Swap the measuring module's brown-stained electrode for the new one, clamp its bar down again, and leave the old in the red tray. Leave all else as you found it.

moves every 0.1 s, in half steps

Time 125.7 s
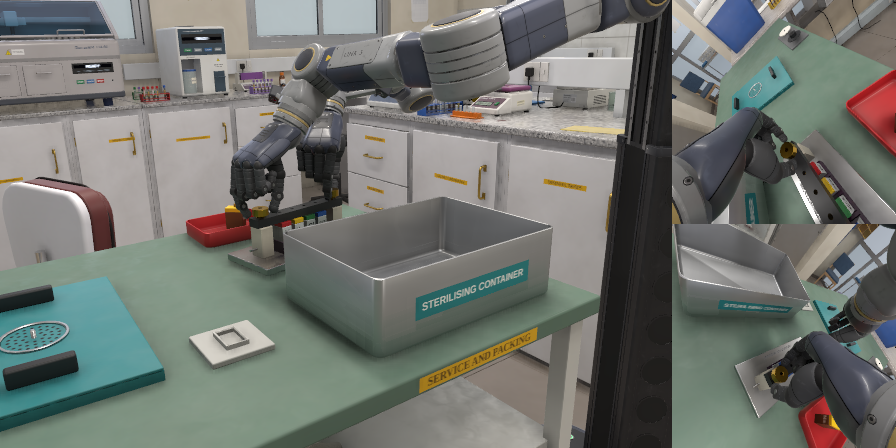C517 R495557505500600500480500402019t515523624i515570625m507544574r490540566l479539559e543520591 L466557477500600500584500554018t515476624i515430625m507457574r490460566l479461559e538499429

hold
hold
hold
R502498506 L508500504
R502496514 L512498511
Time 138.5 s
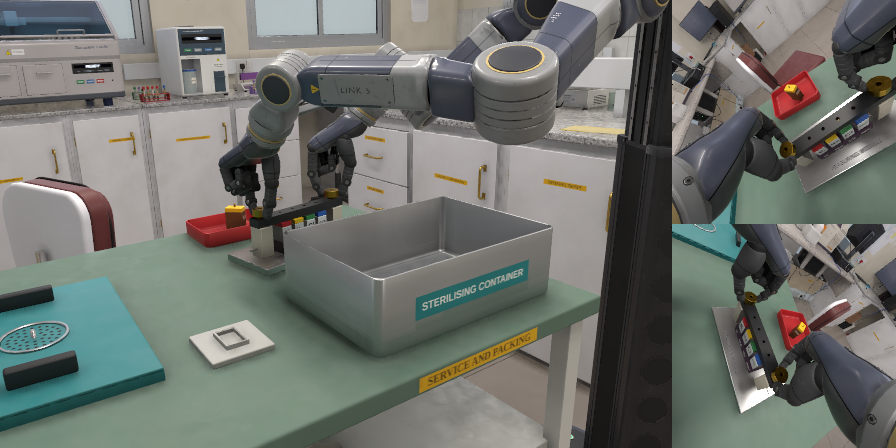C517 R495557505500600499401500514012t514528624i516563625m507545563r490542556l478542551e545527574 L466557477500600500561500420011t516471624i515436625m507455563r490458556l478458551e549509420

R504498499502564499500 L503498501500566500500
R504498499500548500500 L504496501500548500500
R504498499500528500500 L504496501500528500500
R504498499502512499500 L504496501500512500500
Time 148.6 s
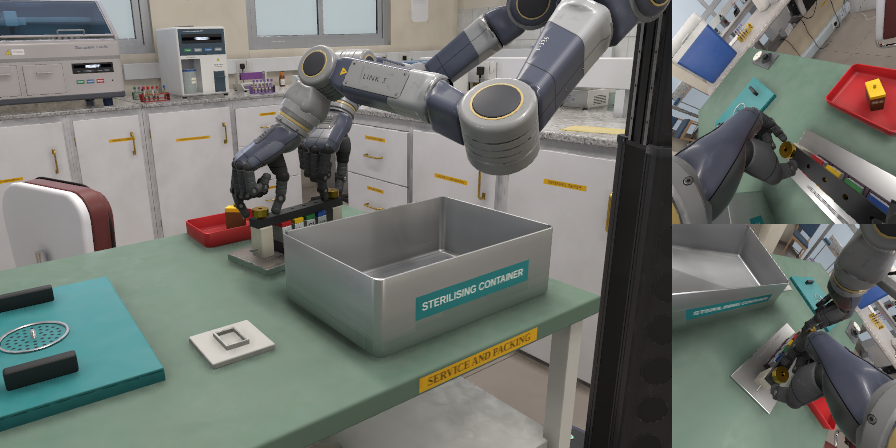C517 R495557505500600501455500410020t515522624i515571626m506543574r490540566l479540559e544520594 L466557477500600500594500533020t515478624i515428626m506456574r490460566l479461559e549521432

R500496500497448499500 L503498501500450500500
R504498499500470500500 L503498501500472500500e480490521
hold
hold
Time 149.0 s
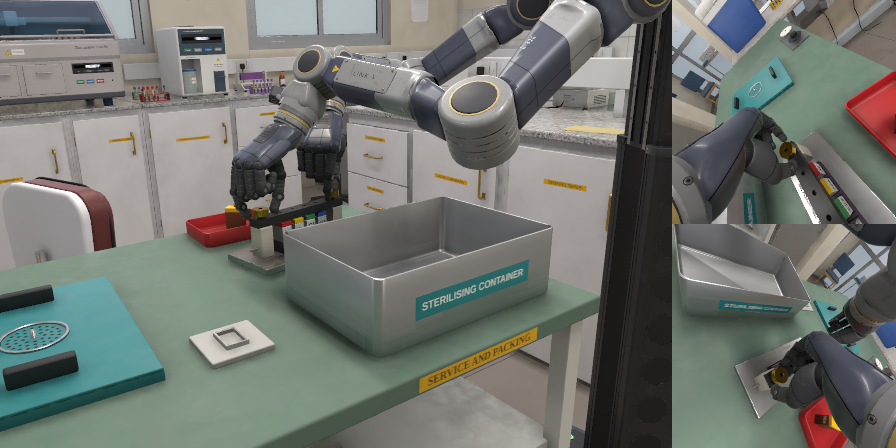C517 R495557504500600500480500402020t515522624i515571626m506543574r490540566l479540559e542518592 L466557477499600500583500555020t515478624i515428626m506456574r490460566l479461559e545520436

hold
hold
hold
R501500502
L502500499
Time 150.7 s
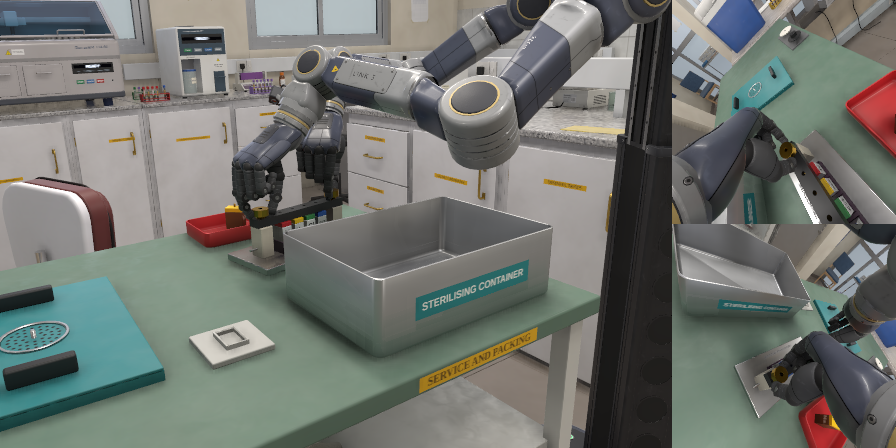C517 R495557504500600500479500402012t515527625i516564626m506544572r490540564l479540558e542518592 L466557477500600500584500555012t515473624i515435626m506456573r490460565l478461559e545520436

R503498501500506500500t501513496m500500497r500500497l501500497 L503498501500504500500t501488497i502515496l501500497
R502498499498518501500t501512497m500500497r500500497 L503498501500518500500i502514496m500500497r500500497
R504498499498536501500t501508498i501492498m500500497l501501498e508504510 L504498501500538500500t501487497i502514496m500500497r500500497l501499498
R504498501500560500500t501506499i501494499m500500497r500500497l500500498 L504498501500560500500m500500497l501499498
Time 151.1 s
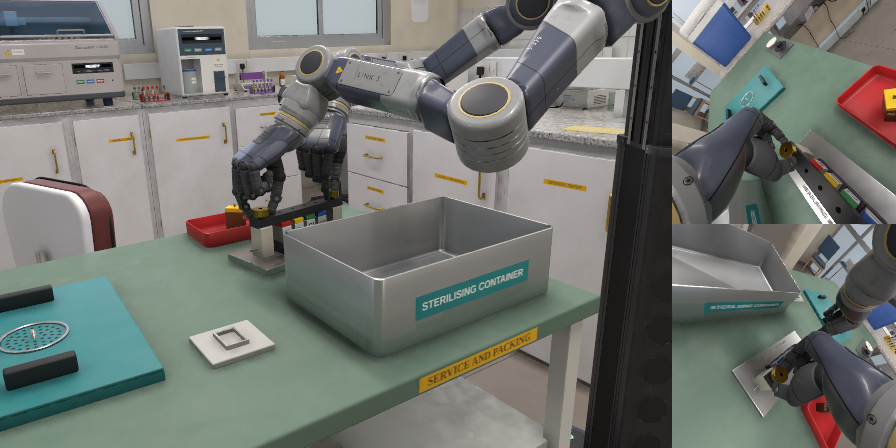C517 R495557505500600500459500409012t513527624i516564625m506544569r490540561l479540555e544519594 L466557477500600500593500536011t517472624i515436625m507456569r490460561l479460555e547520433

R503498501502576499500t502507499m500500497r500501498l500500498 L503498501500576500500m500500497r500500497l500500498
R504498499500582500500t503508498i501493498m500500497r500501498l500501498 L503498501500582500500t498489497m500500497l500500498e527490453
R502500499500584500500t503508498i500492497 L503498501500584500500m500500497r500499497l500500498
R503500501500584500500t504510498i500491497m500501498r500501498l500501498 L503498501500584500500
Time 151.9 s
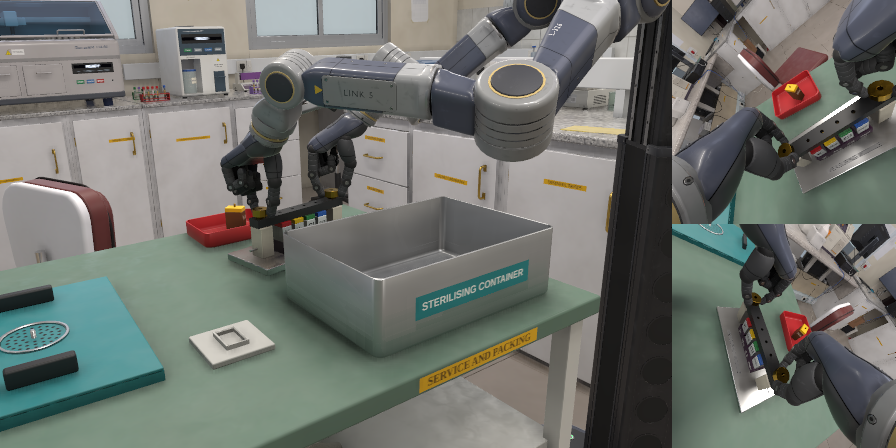C517 R495557504500600500401500511011t515529624i515564626m507545563r490542557l478541552e544525577 L467557477501600499563499422008t522469624i515436626m507455563r490458557l478459551e551515422

R503498503500576500500r500501499 L498498494501576502500t490492497i503515495r500499499l500499499
R503500501500556500500l500501499 L496498495501556502500
R503500501502536499500 L493496492501534502500
Re493490485 L494496494500516500500t488492497i501511497r500499499
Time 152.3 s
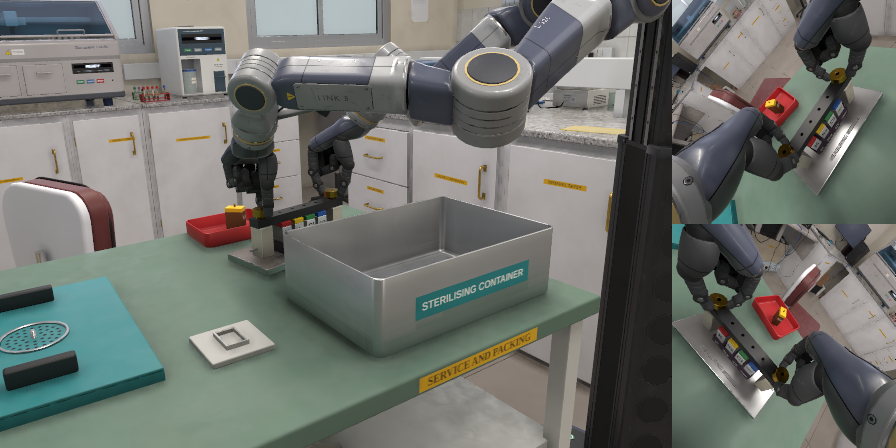C517 R495557504499600500411499546011t511529624i515564626m507545563r490542556l478542551e543524565 L467557477500600501530501405008t521470624i517439625m507455563r490458556l478458551e545511427

Rt509513497
L496496495498500501500
hold
R501500502500500500500 L501500502500500500500
Rt510513497
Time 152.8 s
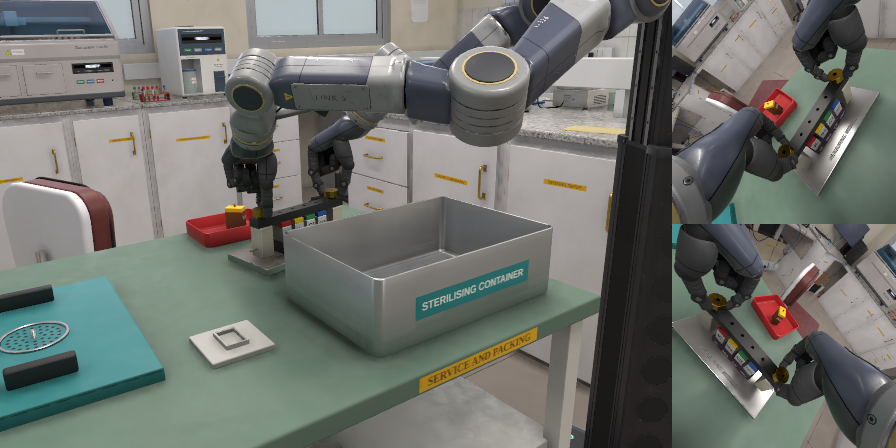C517 R495557504499600500411499546011t511528624i515564626m507545563r490542556l478542551e542523565 L467557478500600501529501404008t519471624i516439625m507455563r490457555l478458550e544511428

L500498500
hold
R501500502500500500500 L501500502500500500500
hold
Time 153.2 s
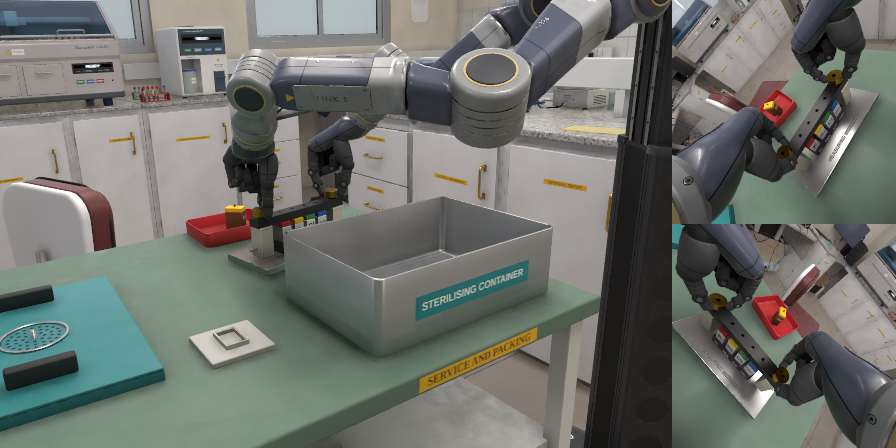C517 R495557504499600500411499546011t511528624i515563626m507545563r490542556l478542551e542523565 L468557478501600502529501404008t518471624i516440625m507455563r490457555l478458550e545511428

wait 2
Rt509511497i501490497 L498498501t494492498i502508497
Rt503504499i500496499 L495498497498500501500t498497499i501503499
Rt500499500i500501500 L491496492496498501500t500501500i500499500
Rt500498500i500502500 L491496492t499502500i499498500
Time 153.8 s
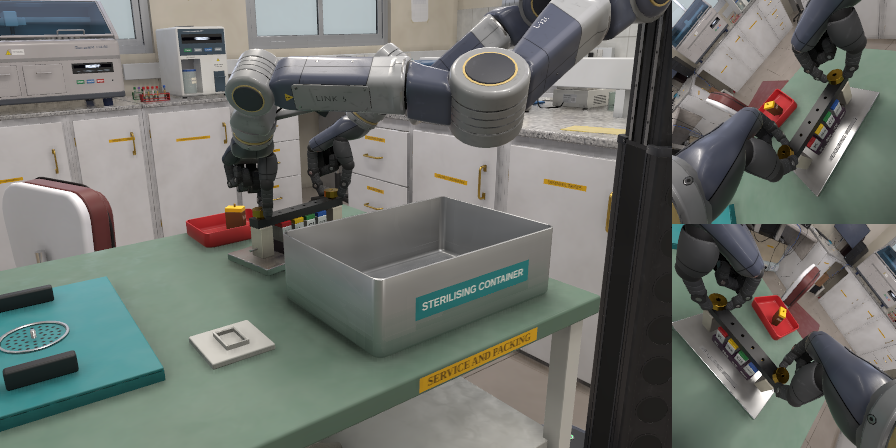C517 R494557504499600500411499546013t510527624i515564626m507545563r490542556l478542551e542523565 L467557478500600501529501404010t519472624i516439625m507455563r490457555l478458550e544511428

Rt501497500i500503500 Lt499503500i499498500
Rt501497500i500504500 Lt499503500i500498500
R503498501t503495500i500506500m500500502r500498503l500499501 L501498497t497511500i499487500m500499503r500501502l500501501
Rt503498500m500499506r500498506l501498505 Lt497514500i500482499m500500505r500502506l501502505
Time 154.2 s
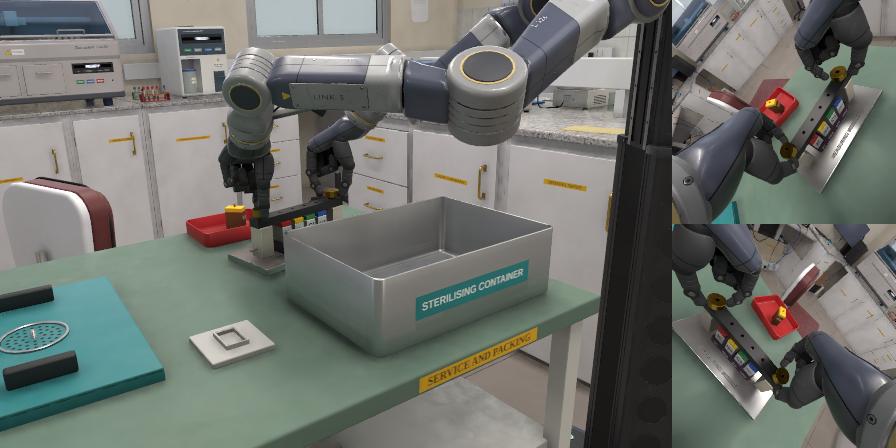C517 R494557504499600500411499546020t512523624i515569626m507545563r490542556l478542551e542523565 L466557477500600500530500404019t518478624i515432626m507455563r490457556l478458551e544511428

Rm500500507r500499505l501497505 Lt498509500i500486499m500500506r500501504l500502504
Rt502501500m500500506r500500503l501498505 Lt499503500i500496500m499500506r500501506l501501506
Rm500500505r500500502l500500503 Lt499499500m499501505r500501505
Rm500499504r500500502l500500503 Lm500501504r500501505l501501504
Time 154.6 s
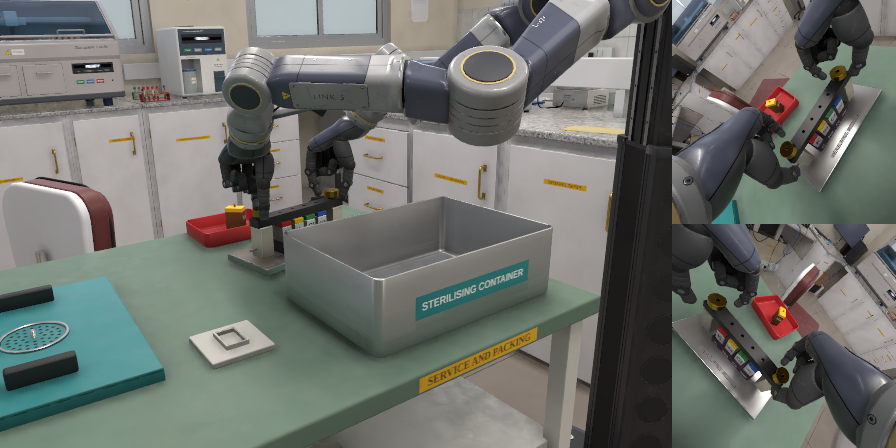C517 R494557504499600500411499546021t515522624i515572626m507544571r490541562l479539557e542523565 L466557477500600500530500405034t516486624i515420625m506455571r490460563l479460557e544511428

Rm500500502r500500502 L503494501m500501503r500500502l500500502
R503498501499488498500m500500501r500500502 L503480501r500500501l500500501
R505500503499472498500r500500502l500500501 L504464501
R505500503500450500500 L511452494499494504500
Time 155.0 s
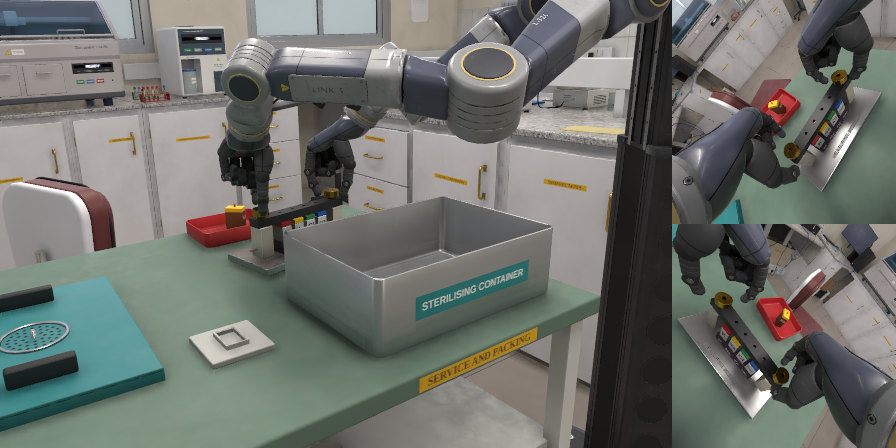C517 R495557504500600500407500537021t515522624i515572626m507544574r490541565l478539559e543524568 L466553476500600500530500405032t515486624i515420625m506456574r490460566l479461559e544509427

R503500503500428500500r500500501 L520446483501486510500
R503498503500420500500e510504575 L532452462504476518500e559516441
R504498501498418501500 L545460445504466524500
R504498499498416501500 L552464439505460528500
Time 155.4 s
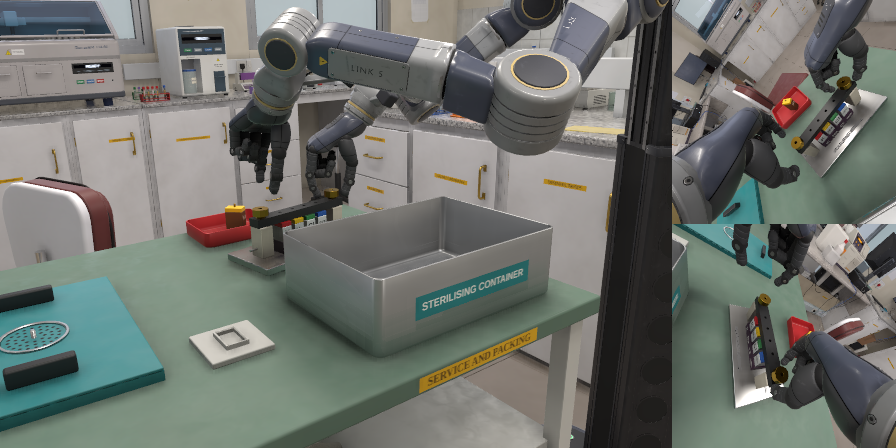C517 R495557505500600500402500479021t515522624i515572626m507544574r490541566l478539559e545525583 L472543468487599500546506411032t515486624i515420625m506456574r490460566l479461559e557513415

R503498501500416500500e506486557 L552466441507458527500
R501500504500418500500 L546470447506464525500
R499500504497418499500 L539474458503470522500
R499500503497418499500 L528482470501478516500
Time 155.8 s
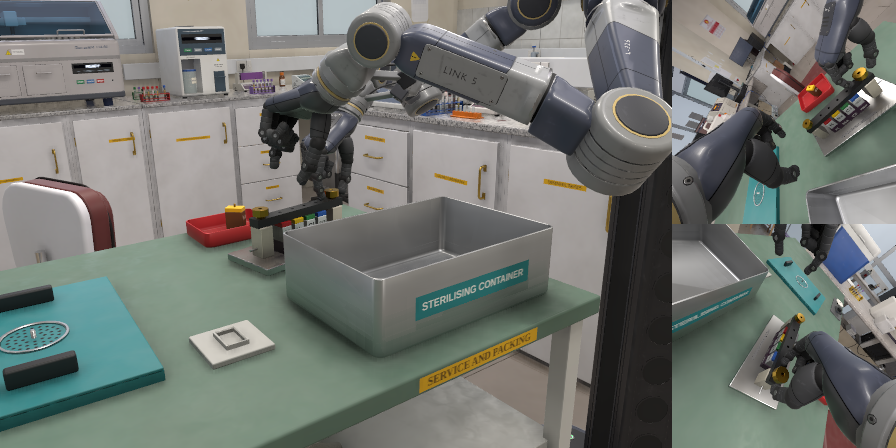C517 R495557504500600500434500425021t515522624i515572626m507544574r490541566l478539559e545522594 L481536456467594498566521428032t515486624i515420625m506456574r490460566l479461559e579524410

R499500503499420498500 L518488479501484510500
R501498502500436500500 L510492491501492504500
R502498499498456501500i499499499
R503498501498476501500 L503498501
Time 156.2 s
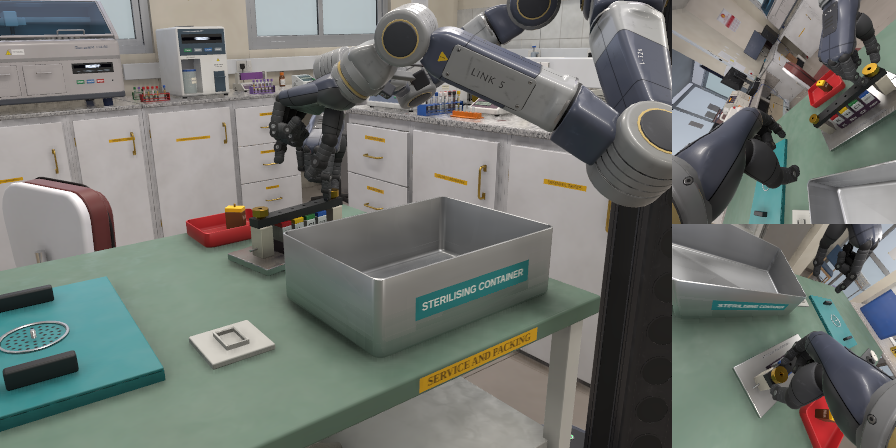C517 R495557504500600500476500403021t515522624i515571625m507544574r490541566l478539559e542518593 L483534453463593496570525433032t515486624i515420625m506456574r490460566l479461559e584527411

hold
hold
hold
hold
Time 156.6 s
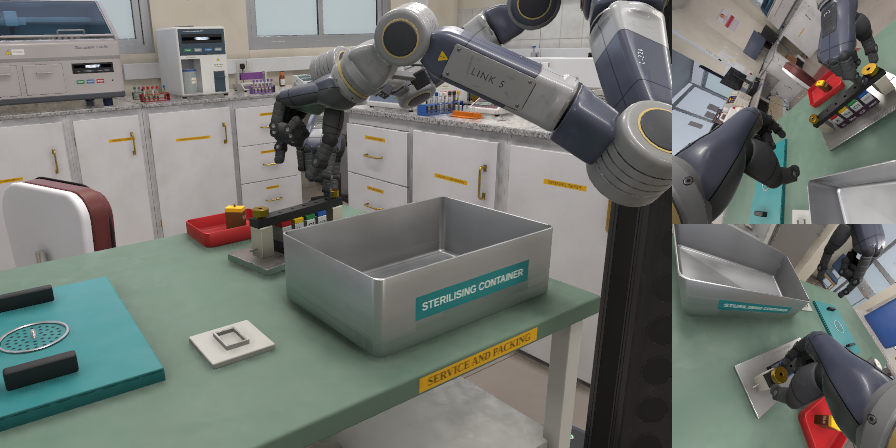C517 R495557504500600499480499402020t515522624i515571625m507544574r490541566l478539559e542517593 L484534453463593496570525433032t515486624i515420625m506456574r490460566l479461559e584526411

Rt500504500i500497500
hold
Rt500504500
Rt500504500i500497500
hold
Rt500498500i500497500
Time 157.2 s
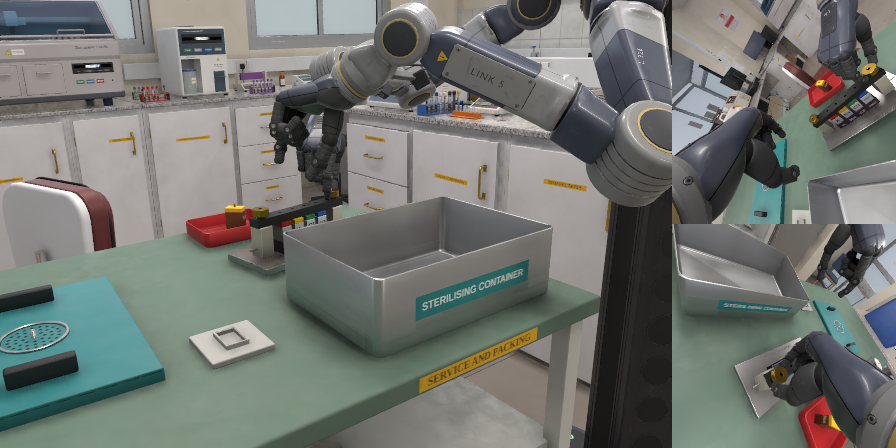C517 R495557505500600499479499402014t515527624i515567625m507544574r490541566l478539559e542517593 L484534453463593496570525433032t515486624i515420625m506456574r490460566l479461559e584526411

Rt500498500i500497501
Ri500497501
Ri500496500
Ri501493500
Rt500503500i500496499
Rt501508498i502492497m500500499r500500499l501500499
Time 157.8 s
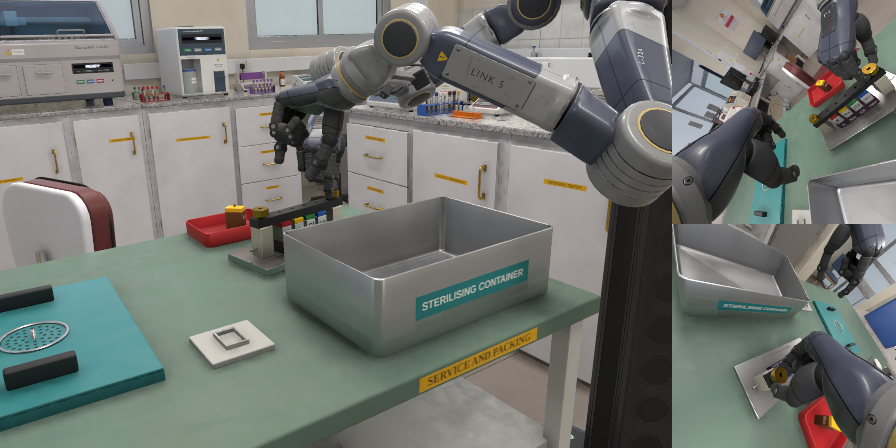C517 R495557504500600499480499402013t515525624i515563626m507544574r490541566l478539559e542517593 L484534453463593496570525433032t515486624i515420625m506456574r490460566l479461559e584526411

Rt501513497i502488495m500500497r500500497l501500497
Rt501513497i502486496
R503498503500506500500m500500497r500500497l501500497
R503498503502520499500m500500497r500500497l501500498e500496506
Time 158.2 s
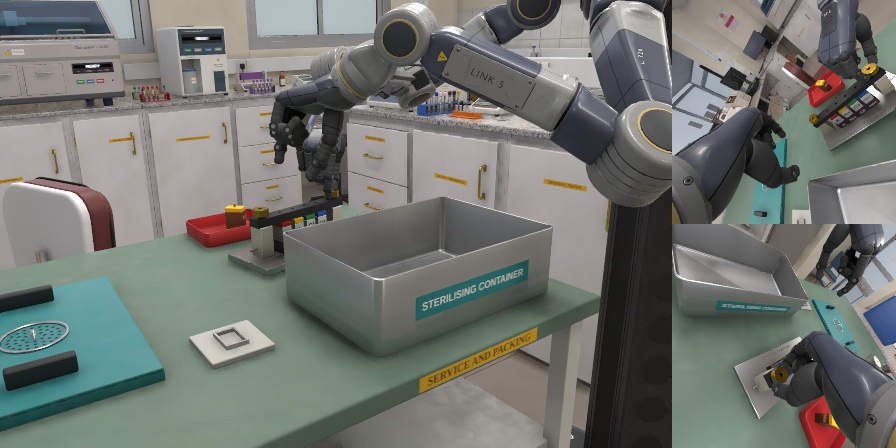C517 R495557504500600500476500403011t514527624i515562626m507544570r490540562l479539556e542518593 L484534453463593496570525433032t515486624i515420625m506456574r490460566l479461559e584526411

R503500503502540499500m500500497l500500498
R501500504500564500500t503511497m500500497r500500497l500500498
R501500504500578500500
R501500504500582500500t508512497i502487495m500500497r499501497l500501498
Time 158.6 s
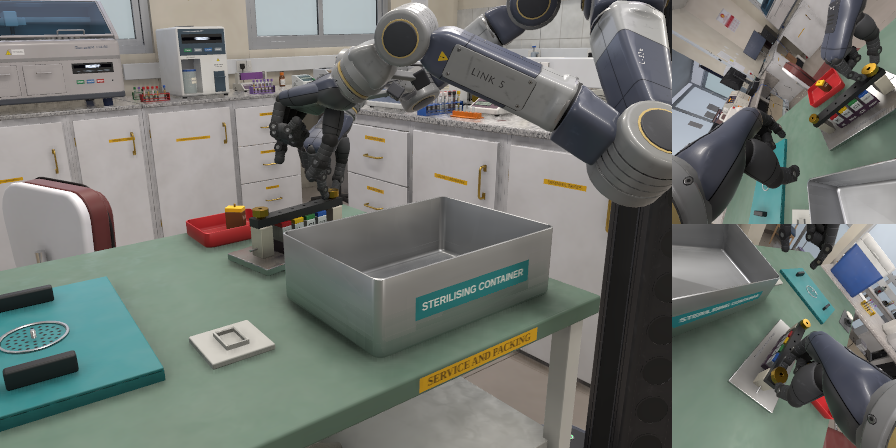C517 R494557505500600500433500426011t510528623i515562626m507544567r491540559l479539554e544520594 L484534453463593496570525433032t515486624i515420625m506456574r490460566l479461559e584526411

R505500503500584500500
R506500500500584500500t510511498i502488496m500500497l500501498e493514454
R506498498503584501500
R504498501503584501500i501488496m500501498r500501499l500501499
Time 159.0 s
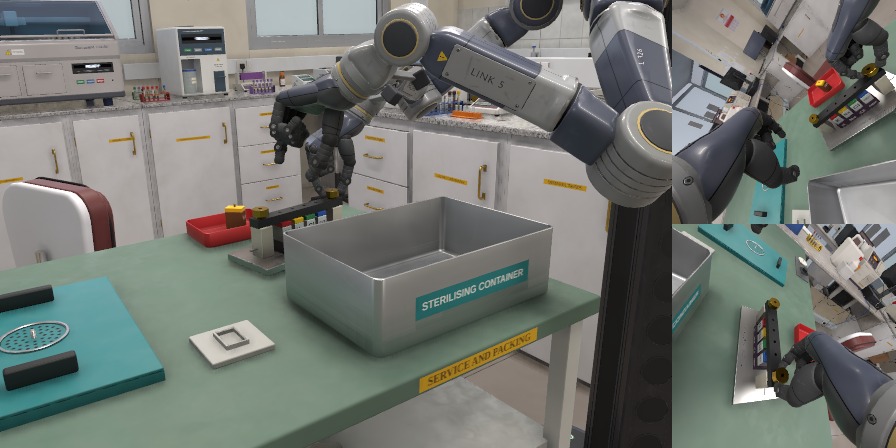C517 R495557504500600500402500480011t512527624i517562625m507544564r490541557l478541552e544524585 L484534453463593496570525433032t515486624i515420625m506456574r490460566l479461559e584527411

R503498503502586499500e487498427
R502500508502586499500
R503498510503576501500t502509497r500501499
R506498513502556499500
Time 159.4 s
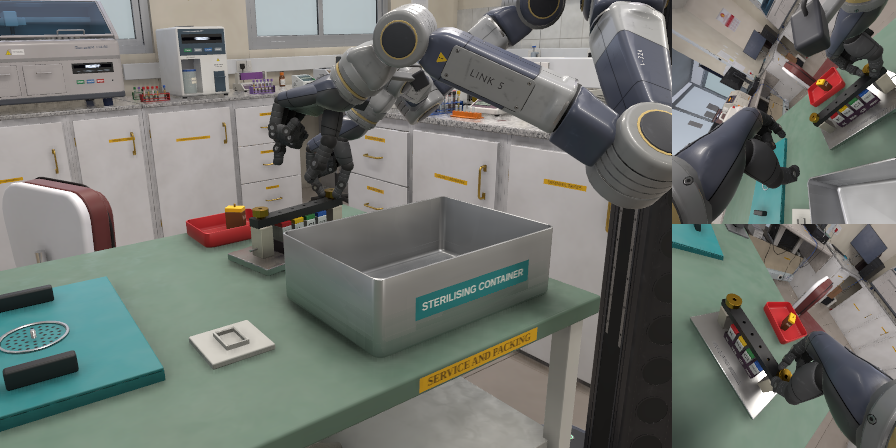C517 R494557503499600499407500537006t519532623i517561625m507545563r490542556l478541551e542523569 L483535452463593496570525433032t515486624i515420625m506456574r490460566l479461559e584526411

R508498512502534499500t498505499
R509498510502516499500
Rr500501500e494492496
Rt498507498
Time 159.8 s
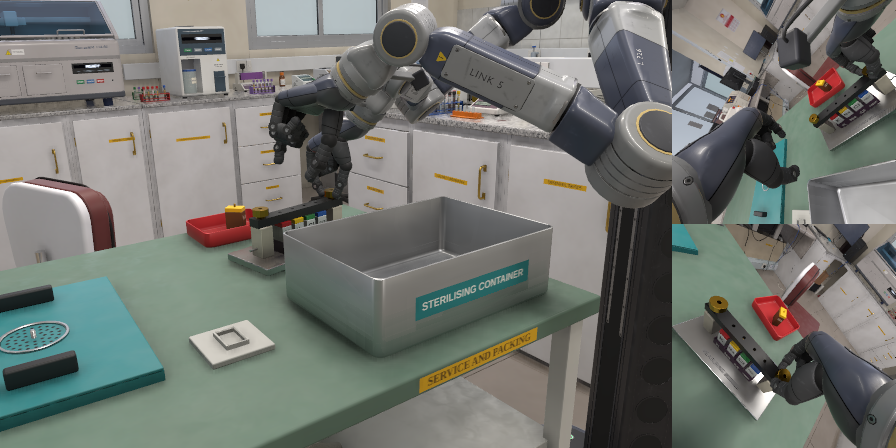C517 R494557503499600499412499547008t519530624i517561625m507545563r490543556l478541551e542522565 L483535453463593496570525433032t515486624i515420625m506456574r490460566l479461559e584526411

hold
R503498503500500500500
hold
hold
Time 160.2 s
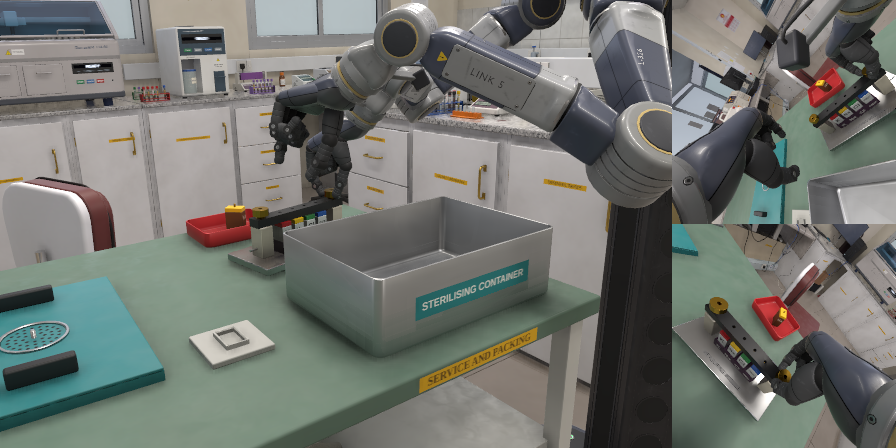C517 R494557503498600499412499547008t518530624i516560625m507545563r490543556l478541551e542522565 L484534453463593496570525433032t515486624i515420625m506456574r490460566l479461559e584526411

hold
R503498501500500500500
hold
Rt499509498i501488497
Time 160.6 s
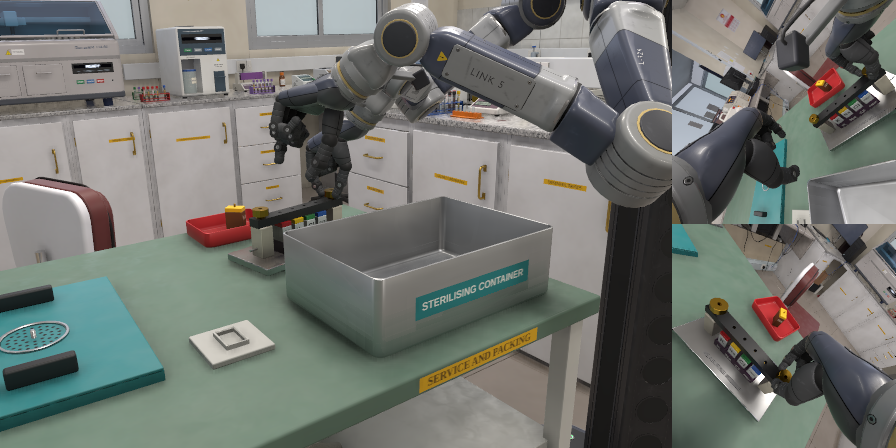C517 R494557503498600499412499548007t517530624i516560625m507545563r490543556l478541551e542522565 L484534453463593496570525433032t515486624i515420625m506456574r490460566l479461559e584526411

hold
R503498501500500500500
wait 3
Rt500509498i502491497
R506500506501498497500t500504499i501496499
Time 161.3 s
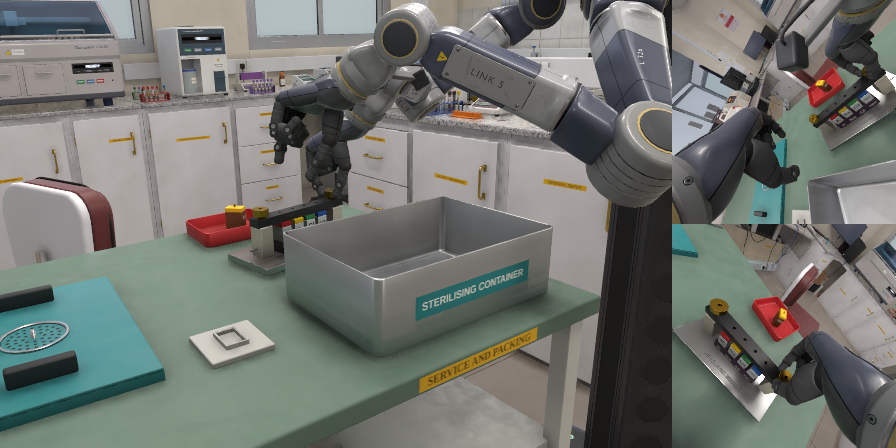C517 R494557503498600499412499548007t516530624i516559625m507545563r490543556l478541551e542522565 L483534453463593496570525433032t515486624i515420625m506456574r490460566l479461559e584526411

R512500511503498495500t500499500i500501500
R512500511t499498500i499502500
Rt499496500i499502499
Rt499496500i499501499
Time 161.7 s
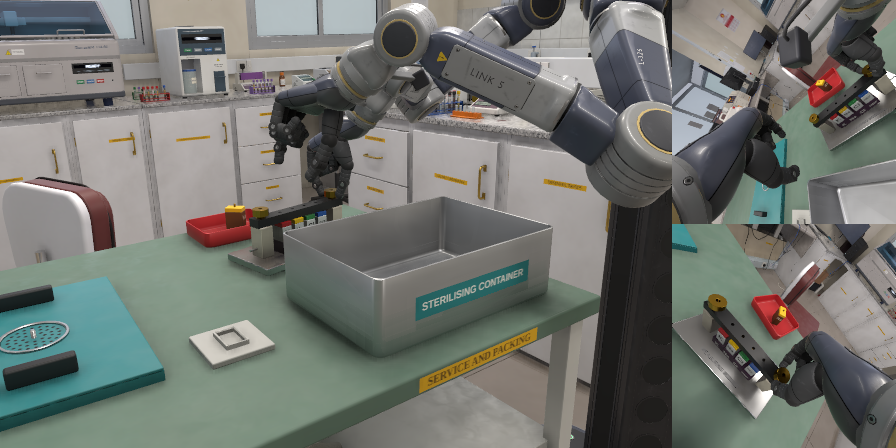C517 R495557504500600500412500547013t517527624i515565626m507545563r490543556l478541551e542522565 L483534453463593496570525433032t515486624i515420625m506456574r490460566l479461559e584526411

Rt499490500i499510499m500499504r500498503l500499501
Rt499487500i500518499m500499506r500499503l501498505
R503498501t499491500m499500506r500498507
Ri500507500m499500506l500499503
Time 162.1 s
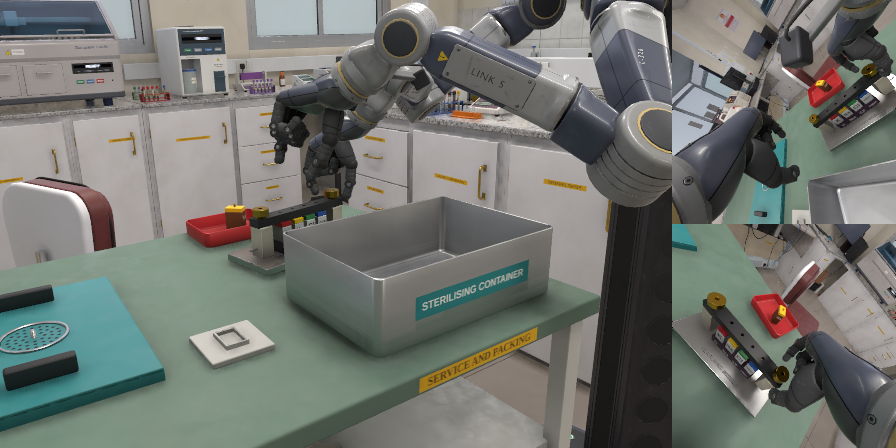C517 R495557504500600500412500547033t515515624i515582625m506544569r490541562l479539556e542522565 L484534453463593496570525433032t515486624i515420625m506456574r490460566l479461559e584526411

Rt500499500i500499500m500500505r500500503l500500502
Ri500497501m500499504r500500502l500500502
R501494504r500500502
R503480503l500500502
